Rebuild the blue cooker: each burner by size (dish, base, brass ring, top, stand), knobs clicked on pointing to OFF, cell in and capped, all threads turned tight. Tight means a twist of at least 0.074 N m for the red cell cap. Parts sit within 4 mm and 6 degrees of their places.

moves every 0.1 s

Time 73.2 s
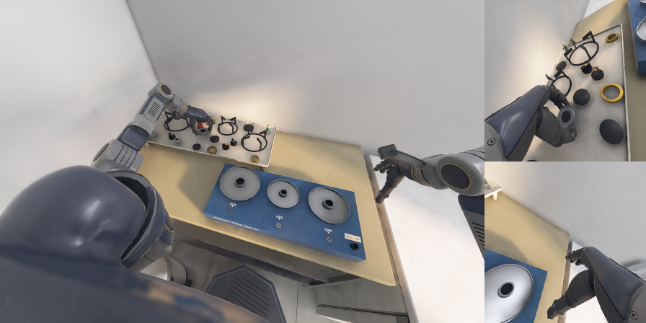C550 R602601313500600500547500588096t515488623i521606624m504606625r487607622l472604602e620591230 L454628404503600501409503459047t515484624i524422626m506422625r490460561l479460555e416585319 E528550

L523482465500497500500e482507480
L527490458500497500500r500499497l500500498e483511477
L529495455499497500500e487514477
L530497456500497500500e491514479
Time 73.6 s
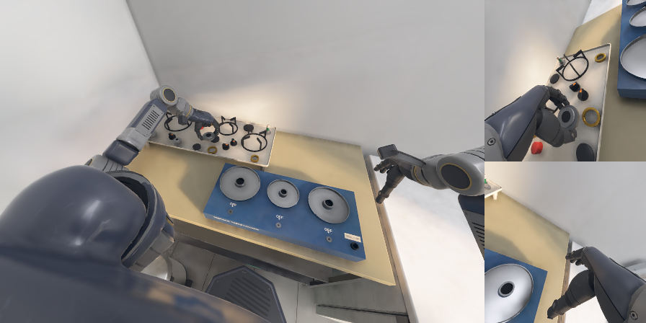C550 R602601313500600500547500588096t515488623i521606624m504606625r487607622l472604602e620591230 L466621387502600501411502455047t515485624i524423625m506422625r490459558l479460553e408590310 E528550

L530498456500497500500r499499498l500499499e493513481
L529498455499497500500e495511484
L529498455499497499500e497510486
L529498456500498499500r500498499l500499499e499509488
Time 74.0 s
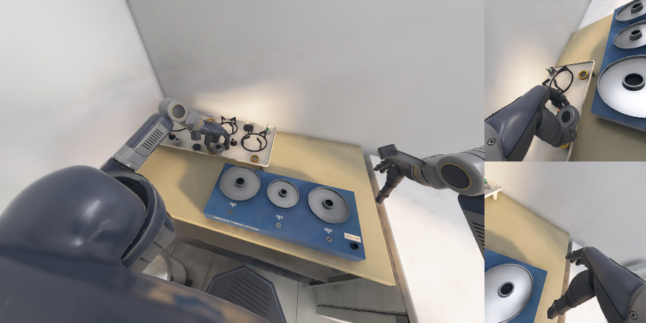C550 R602601313500600500547500588096t515488623i521606624m504606625r487607622l472604602e620591230 L478621368502600501413502450047t515485624i524423625m506422625r490459557l478459552e405595301 E528550

L529498456500498500500e500509491
L529498456500497500500e502508495
L528499457499497500500e504508498
L527499459499497500500e506507501
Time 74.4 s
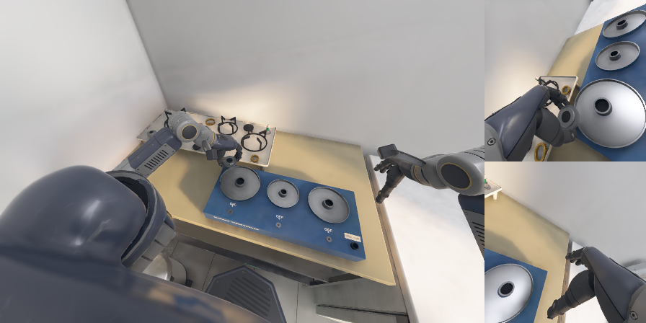C550 R602600313500600500547500588096t515488623i521606624m504606625r487607622l472604602e620591231 L490620351502600502415503447047t515485624i524423625m506422625r490457556l478458551e406599298 E528550

L523500465500498500500e507507502
L518502472500498500500e507507503
L511504481e505506502
L506505490e503504500
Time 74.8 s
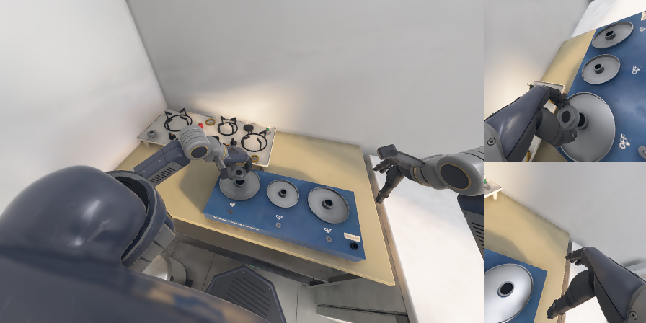C550 R602601313500600500547500588096t515488623i521606624m504606625r487607622l472604602e620591231 L499621337502600502417502444047t515485624i524423625m506422625r490457556l478458551e408602299 E528550

L502503496e501502499
Le500501500
hold
L500499499
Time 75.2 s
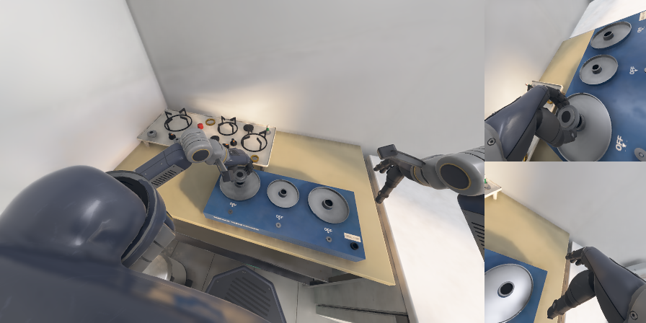C550 R602601313500600500547500588096t515488623i521606624m504606625r487607622l472604602e620591231 L500622336502600501417502444047t515485624i524423625m506422625r490457556l478458551e409603298 E528550

hold
hold
hold
L499503498t503480497
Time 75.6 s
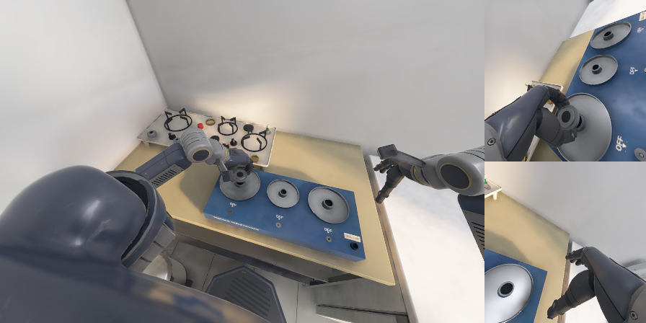C550 R602601313500600500547500588096t515488623i521606624m504606625r487607622l472604602e620591231 L500622336502600501417502444047t515485624i524423625m506422625r490457556l478458551e409603298 E528550

L500507498
L500510499
L500511499
L499510499
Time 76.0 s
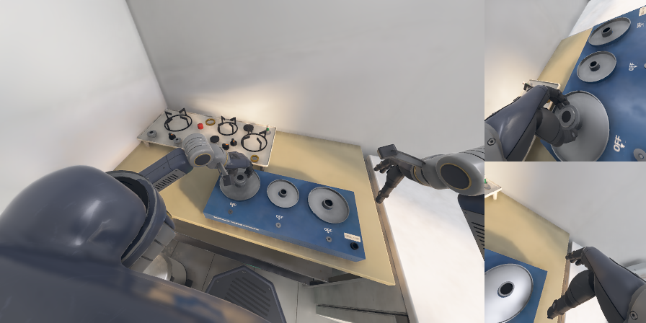C550 R602601313500600500547500588096t515488623i521606624m504606625r487607622l472604602e620591231 L500627336502600501417502444047t516484625i524423625m506423625r490457556l478458551e409605295 E528550

L499509499
L500509499t500480496
L500506499
hold
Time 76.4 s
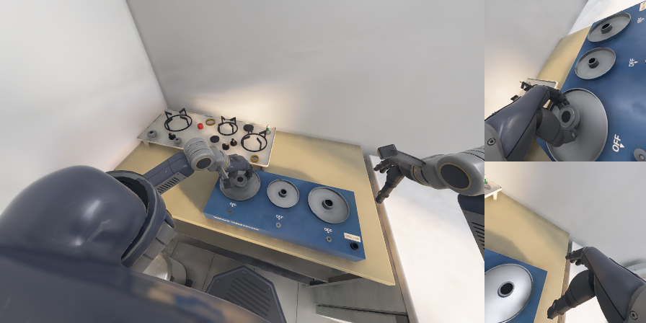C550 R602601313500600500547500588096t515488623i521606624m504606625r487607622l472604602e620591231 L500630336502600501417502444047t516485624i524423625m506423625r490457556l478458551e409607293 E528550

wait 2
Lt501490499i499505500m500505499
Lt501500500i500500501m500501500
L499499499t500501500i500498500m500498500
Lt500502500i500497500m500497500
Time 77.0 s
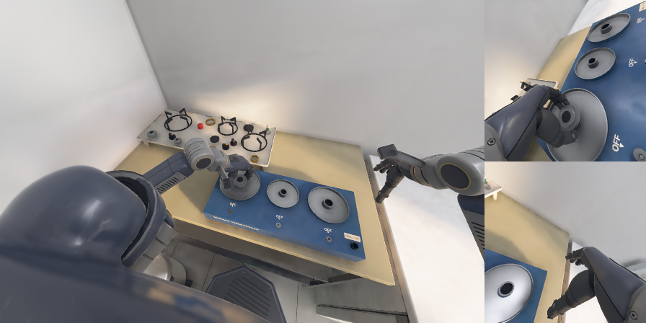C550 R602601313500600500547500588096t515488623i521606624m504606625r487607622l472604602e620591231 L500630336502600501417502444051t515487624i524421626m506421625r490457556l478458551e409607293 E528550

L500499499t500503500i500496499m500496500
L500497499t500505500i500495500m500495500r500501502l500501501
L500490499t500504500r500503503l501503503
L499482501500499500500t500503500i500497500m500497500r500501505l501502505
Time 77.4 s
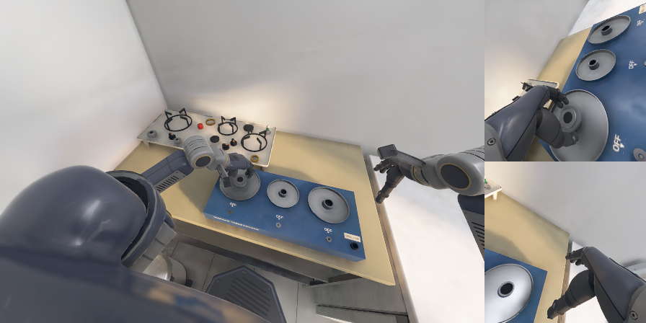C550 R602601313500600500547500588096t515488623i521606624m504606625r487607622l472604602e620591231 L500627336502600501417502444060t515491624i524416626m506416625r490459558l478460553e409606294 E528550

L496473509500496500500t500502500m500498500r500501503l500501503
L492467518500492500500r500500502l500500502e498481523
L486474530500487500500r500500502l500500502e498482519
L482485540500483500500r500500502e499488513
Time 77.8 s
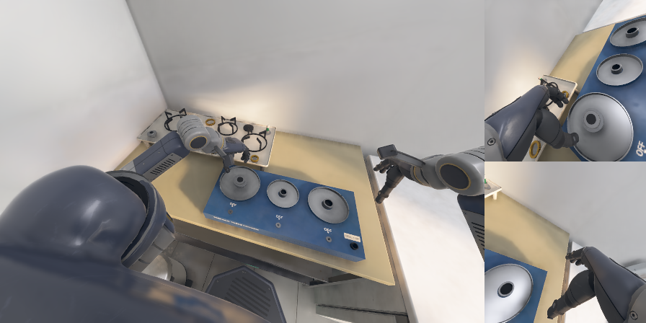C550 R602601313500600500547500588096t515488623i521606624m504606625r487607622l472604602e620591231 L495616346502600501427502432063t515492625i524415625m506415625r490459562l478461556e409599302 E528550

L480493544500482500500r500500502e501492510
L480497545501482500500r500500502l501500502e502494510
L480499545501481500500r500500502e504495510
L481500544501481500500r500500502e505494512
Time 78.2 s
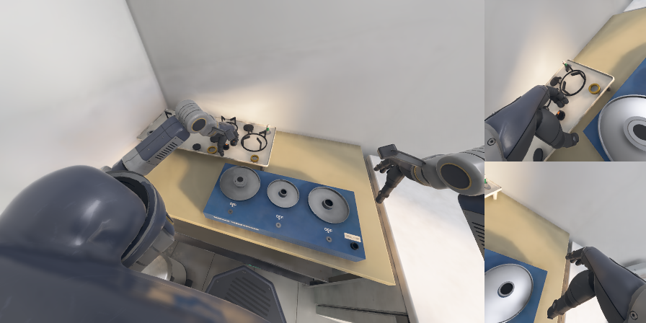C550 R602601313500600500547500588096t515488623i521606624m504606625r487607622l472604602e620591230 L487615367502600502449502414063t515492624i524415625m506414625r490459564l479461558e410596307 E528550

L481500544501482500500r500500502l500500501
L481499544501482500500l500500501
L480499544500481500500r500501501
L480499544500481501500
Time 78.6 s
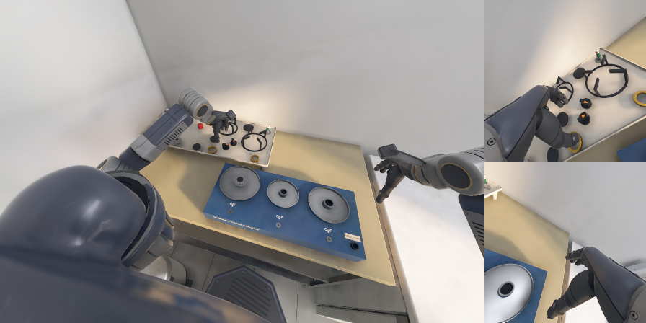C550 R602600313500600500547500588096t515488623i521606624m504606625r487607622l472604602e620591230 L478615387501600502475502403063t515492624i524415625m506414625r490460566l479461559e413593313 E528550

L481499544501481501500e511487518
L481499544501482500500e512485519
L480499544501482500500
L481499544501481500500
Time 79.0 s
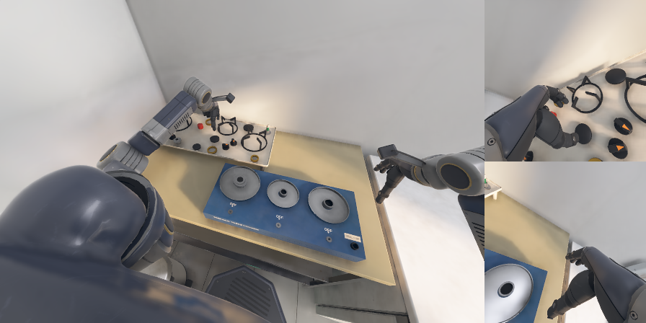C550 R602601313500600500547500588096t515488623i521606624m504606625r487607622l472604602e620591230 L470615407500600502503502400063t515492624i524415625m506414625r490460566l479461559e419587321 E528550

L481499544501481501500
L481501544501482501500
L481504543501482501500
L482509540501483500500
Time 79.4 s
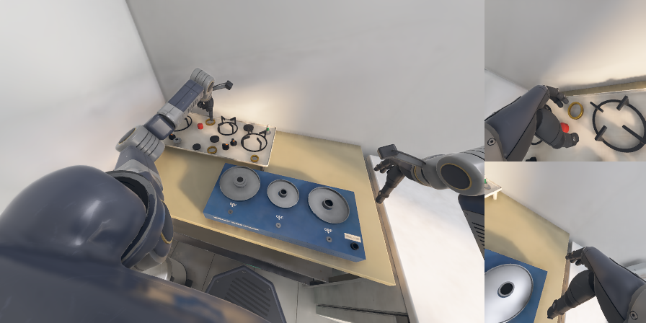C550 R602601313500600500547500588096t515488623i521606624m504606625r487607622l472604602e620591230 L461616426499600501531501405063t515492624i524415625m506414625r490460566l479461559e430581331 E528550

L487517531502487500500e529490515
L492523519501492501500e522495508
L495519508501496501500
L498512501
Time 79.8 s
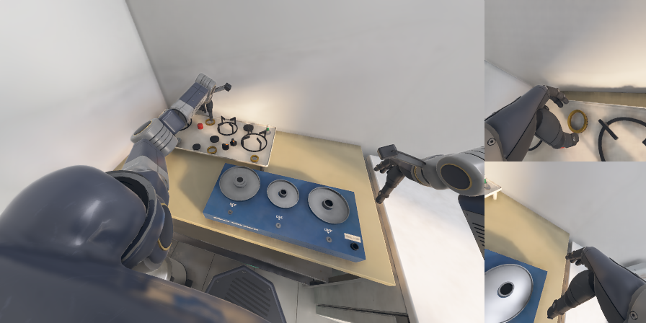C550 R602601313500600500547500588096t515488623i521606624m504606625r487607622l472604602e620591230 L458625434499600502541502409063t515492624i524415625m506414625r490460566l479461559e439578335 E528550

L500506499
hold
L501500498
L500500498
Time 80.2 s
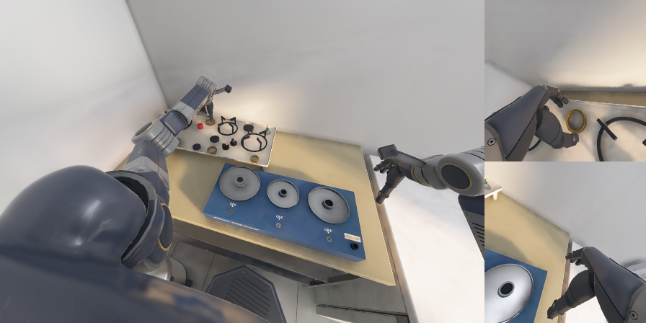C550 R602601313500600500547500588096t515488623i521606624m504606625r487607622l472604602e620591230 L458626434499600502541502409063t515492624i524415625m506414625r490460566l479461559e440579335 E528550

hold
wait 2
L501503498
L501508497
L501514497
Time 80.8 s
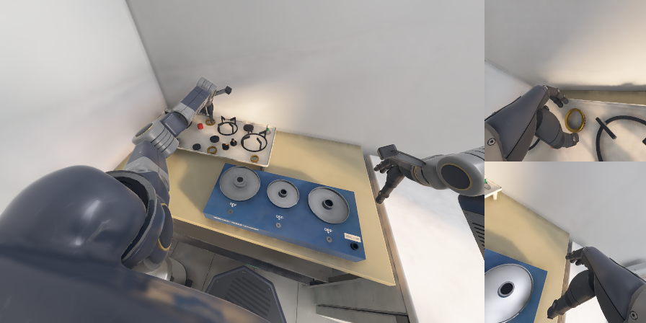C550 R602601313500600500547500588096t515488623i521606624m504606625r487607622l472604602e620591230 L458628434499600502541502409063t515492624i524415625m506414625r490460566l479461559e440580334 E528550

L501516497t500496500i500505500m500504500
L501511498t500495500m500505500
L500506498i500505500m500505500
L500503498t500496500i500505500m500505500
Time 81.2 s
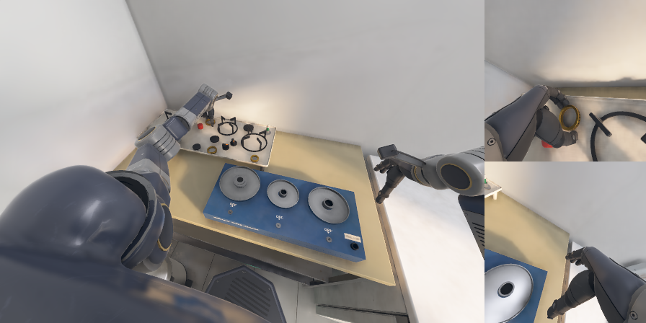C550 R602601313500600500547500588096t515488623i521606624m504606625r487607622l472604602e620591230 L458633434499600502541503409054t515488625i524419625m506419625r490460566l479461559e440583334 E528550

Lt500496500i499500500m500505500
Lt500496500m500499500
Lt500496500m500498500
L499500499i500503500m500503500
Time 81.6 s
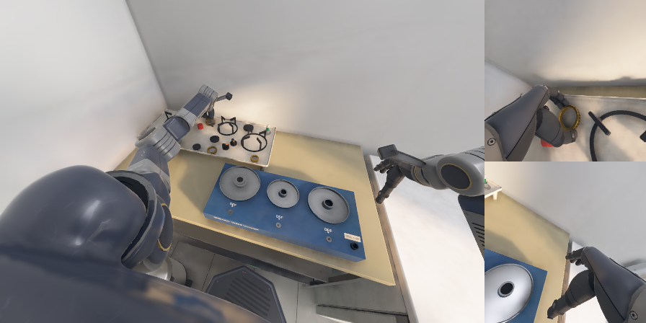C550 R602601313500600500547500588096t515488623i521606624m504606625r487607622l472604602e620591230 L458634434499600502541502409051t515486625i523419625m506419625r490460566l479461559e440583334 E528550

Lt500490499i500507500m500508499r500500498l500500498
L500499499t501483497i500511499m500511498r500500497l501500497
L500492499t501481497
L500482498t501479496i499510498m500510497r500500497l501499497
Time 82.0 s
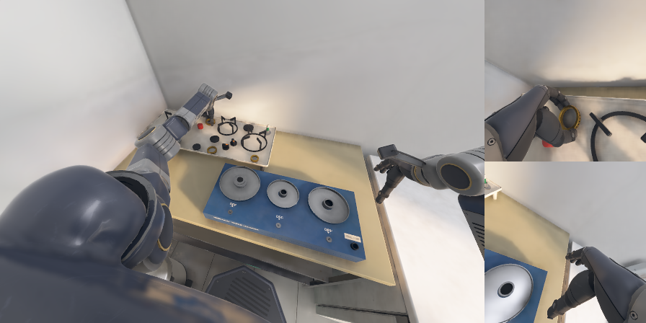C550 R602601313500600500547500588096t515488623i521606624m504606625r487607622l472604602e620591230 L458632433499600502541502409047t515484624i524423625m506423625r490460563l479461557e440583334 E528550

L502467493501502500500r500500497
L506458486500504500500m500510498l500500498
L511462472500509500500t501481497i499510499r500500497l500500498e476496492
L517474459500515500500e468504485
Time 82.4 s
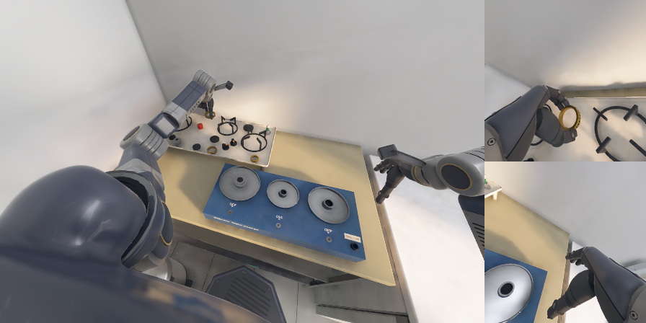C550 R602601313500600500547500588096t515488623i521606624m504606625r487607622l472604602e620591230 L462617425499600503531503405046t515484624i524423625m506423625r490460560l479460554e433580332 E528550

L520488451499517500500t501480497r500499497l500499498
L521495448499518500500
L522499447499519500500
L522501447499519500500t502480496r499499499l500499499e481515479
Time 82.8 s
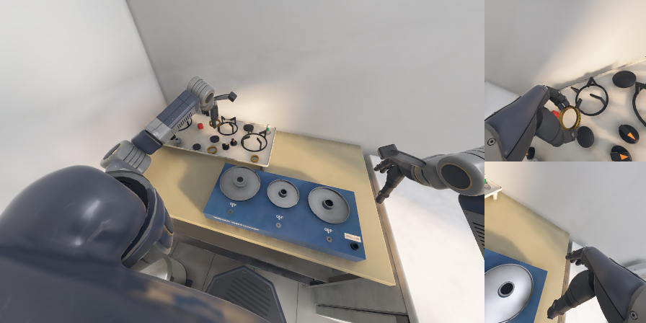C550 R602600313500600500547500588096t515488623i521606624m504606625r487607622l472604602e620591230 L471614403499600503504503400046t515484625i524423626m506423626r490459558l479459552e420587322 E528550

L523501448499519500500e484513480
L522500448499518499500e487513481
L522500447499518499500r500499499l500499499e489512482
L522500447499519500500e491510484
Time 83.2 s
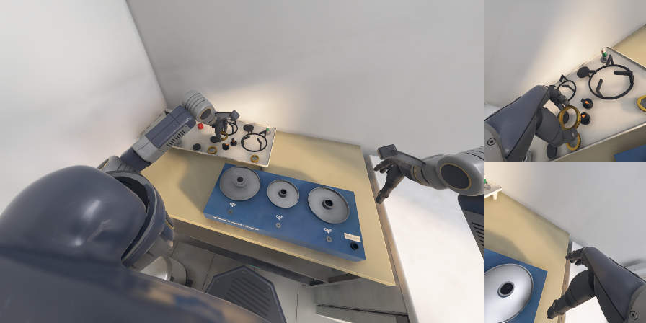C550 R602601313500600500547500588096t515488623i521606624m504606625r487607622l472604602e620591230 L479614383500600503480503402046t516484624i524423626m506423626r490459557l478458551e414593313 E528550

L523501448499519500500e493509486
L523500448499519500500e494509487
L522500448499519500500e496508489
L522500448499518500500e497507491
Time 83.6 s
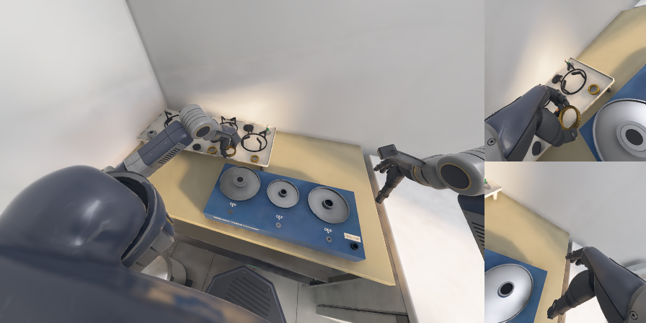C550 R602601313500600500547500588096t515488623i521606624m504606625r487607622l472604602e620591230 L490615358501600503450503413046t516484624i524423626m506423626r490458556l478458551e411597307 E528550

L522502449499518500500e499507493
L521503451499518500500e500506495
L517507459499515499500e500508493
L513511468500511499500e501509491
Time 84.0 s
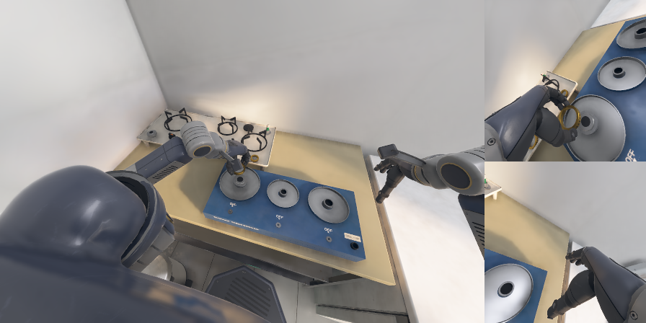C550 R602600313500600500547500588096t515488623i521606624m504606625r487607622l472604602e620591231 L498617339502600502431503428046t516484624i524423626m506423626r490458556l478458551e410600304 E528550

L507512481500506500500
L503510493
L501506498499501500500
hold
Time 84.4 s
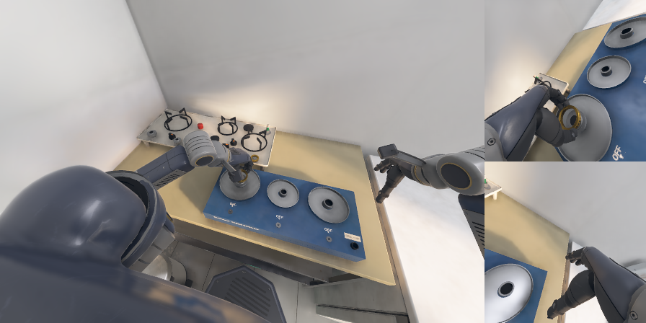C550 R602600313500600500547500588096t515488623i521606624m504606625r487607622l472604602e620591231 L500621336501600502428502431046t516484624i524423626m506423626r490458556l478458551e410603301 E528550

L499500499
hold
hold
L499503500
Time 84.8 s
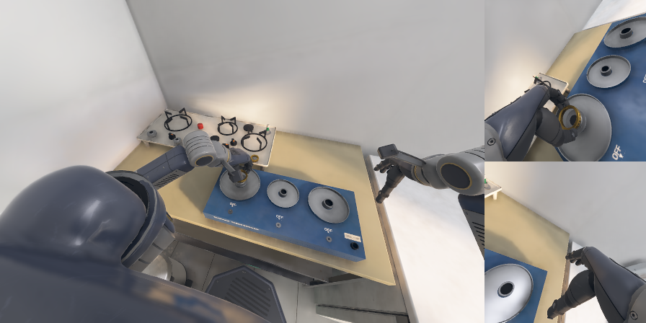C550 R602600313500600500547500588096t515488623i521606624m504606625r487607622l472604602e620591231 L500621336502600502428502431046t516484624i524423626m506423626r490458556l478458551e410603301 E528550

L499507500
L499510499
L499511499
L499509499
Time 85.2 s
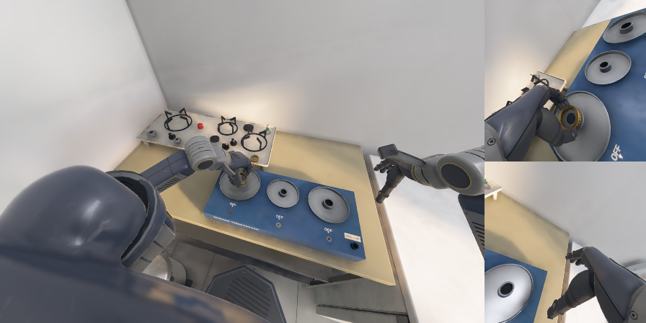C550 R602600313500600500547500588096t515488623i521606624m504606625r487607622l472604602e620591231 L500626336502600502428502431046t516484624i524423626m506423626r490458556l478458551e410605297 E528550

L499506499
L500503499
hold
L500502499500500500500
hold
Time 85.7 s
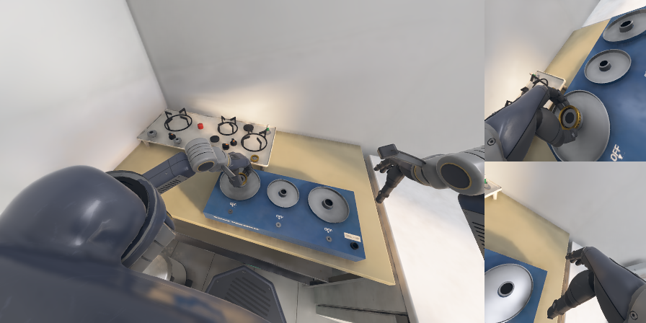C550 R602600313500600500547500588096t515488623i521606624m504606625r487607622l472604602e620591231 L500627336502600502428503431046t516484624i524423626m506423625r490458556l478458551e410606296 E528550

Lt500485498i499508499m500507498r500499500
L499501499t500495500i500503500m500502500
L499500499t500501500i500499500m500499500r500501500
Lt500502500i500498500m500498500r500501500
L500500499t500503500i500496500m500497500
L500499499t500504500i500496500m500496500
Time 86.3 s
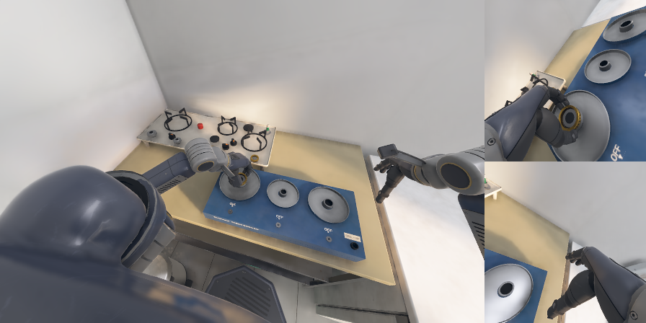C550 R602601313500600500547500588096t515488623i521606624m504606625r487607622l472604602e620591231 L500627336502600502428503431051t516487625i524421626m506421625r490458556l478458551e410606296 E528550

L499497499t500505500i500495500m500494500r500500503l500502503
L499491499t499503500m500496500r500501504l501503505
L500484501t499503500i500497500m500496500r500501508l500501503
L501478510i500497500l501501505
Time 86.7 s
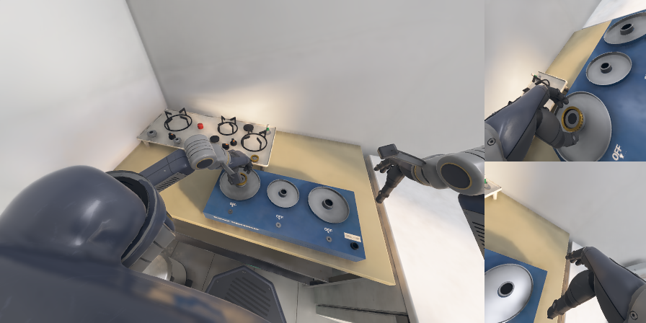C550 R602600313500600500547500588096t515488623i521606624m504606625r487607622l472604602e620591231 L499624336502600502428502430060t515491625i524416626m506416625r490459560l478460554e410604299 E528550

L502474521i500498500
L505480534r500500502l501501504e507481529
L506489544l500500502e509483526
L506495549r500500501e510488522
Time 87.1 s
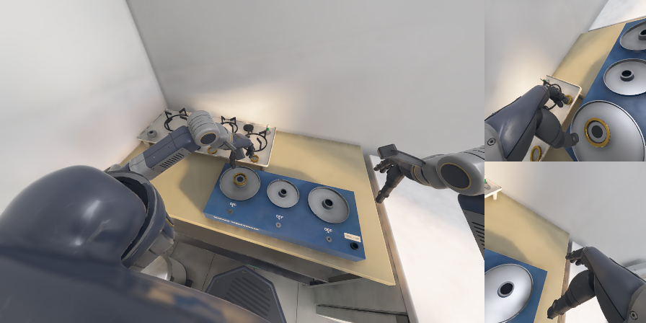C550 R602601313500600500547500588096t515488623i521606624m504606625r487607622l472604602e620591231 L502615351501600501428502431064t515493625i524414626m506414625r490460565l479461559e413597311 E528550

L505498549e513489521
L505499549e514489520
L506500549e516489520
L506500549e518489520
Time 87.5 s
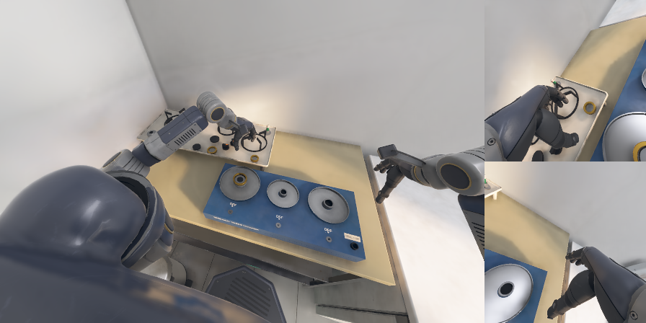C550 R602601313500600500547500588096t515488623i521606624m504606625r487607622l472604602e620591230 L504615373502600501428502431064t515493625i524414626m506414625r490460566l479461559e420591320 E528550

L505500549e520488520
L505500549e522487520
L505499549e525487520
L506500549e528486519
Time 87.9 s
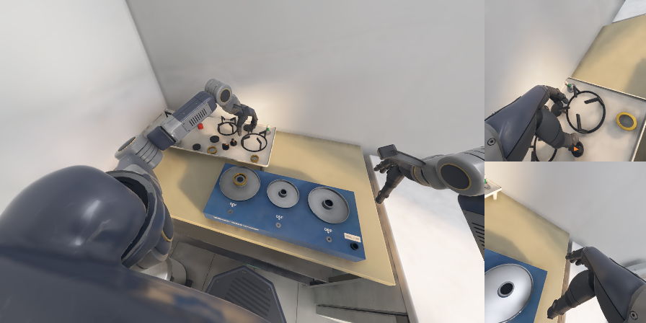C550 R602601313500600500547500588096t515488623i521606624m504606625r487607622l472604602e620591230 L507615395502600501428502431064t515493625i524414626m506414625r490460566l479461559e429585329 E528550

L506501548
L505506546
L504512541
L502519529
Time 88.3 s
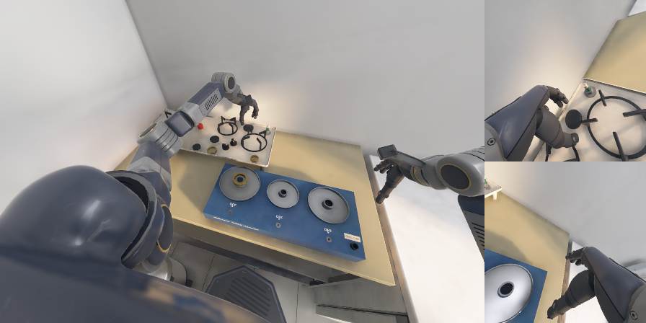C550 R602601313500600500547500588096t515488623i521606624m504606625r487607622l472604602e620591230 L510617415502600501428502431064t515493625i524414626m506414625r490460566l479461559e444580336 E528550

L501523517
L500519507
L499512500
L499506498
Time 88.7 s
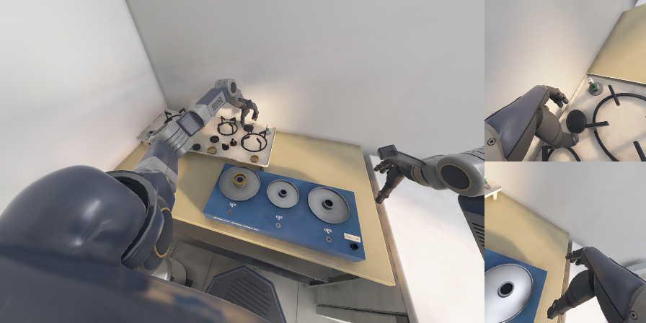C550 R602601313500600500547500588096t515488623i521606624m504606625r487607622l472604602e620591230 L510626420502600501428502431064t515493625i524414626m506414625r490460566l479461559e449582336 E528550

hold
hold
hold
L499499499
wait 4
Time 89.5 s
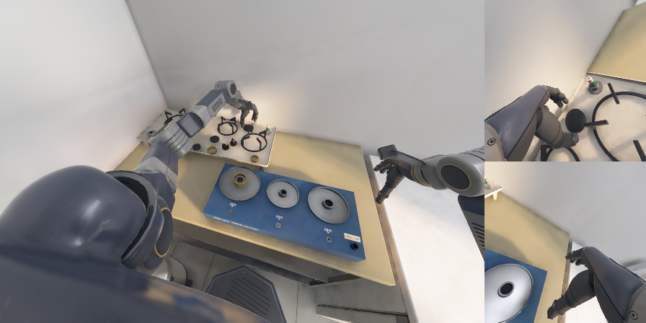C550 R602601313500600500547500588096t515488623i521606624m504606625r487607622l472604602e620591230 L510626420502600502428502431064t515493625i524414626m506414625r490460566l479461559e450582336 E528550

L500504498
L500509498
L499514498
L499515498t500497500i500503500m500504500
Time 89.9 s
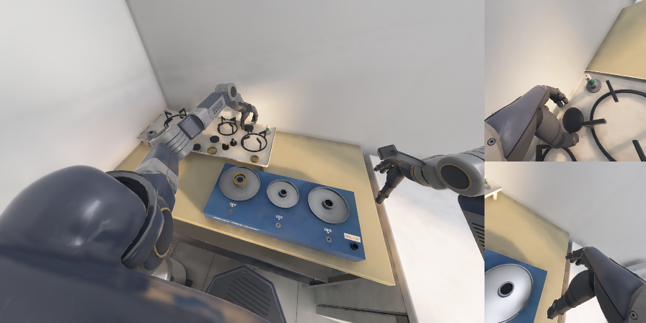C550 R602601313500600500547500588096t515488623i521606624m504606625r487607622l472604602e620591230 L510630420502600502428502431064t515493625i524414626m506414625r490460566l479461559e450584336 E528550

L499512498t500496500i500504500m500505500
L500507498t500496500i500504500m500505500
L500503498t500496500i500504500m500505500
Lt500496500i500505500m500505500
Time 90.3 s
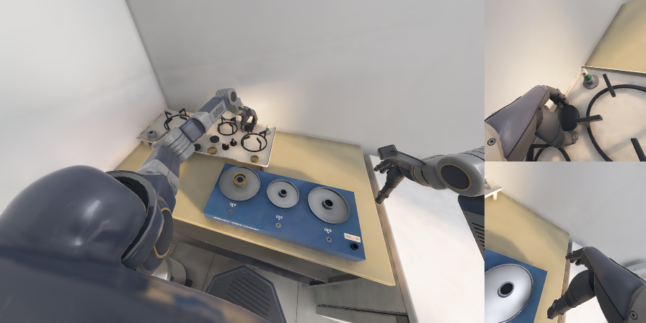C550 R602601313500600500547500588096t515488623i521606624m504606625r487607622l472604602e620591230 L510634420502600502428502431055t515489625i524418626m506419626r490460566l479461559e450586335 E528550

L499500499t500496500i500505500m500505500
Lt500501500i500505500m500500499
Lt500499500i500501500m500501500
Lt500492499i499503499m500504499r500500499l500500499
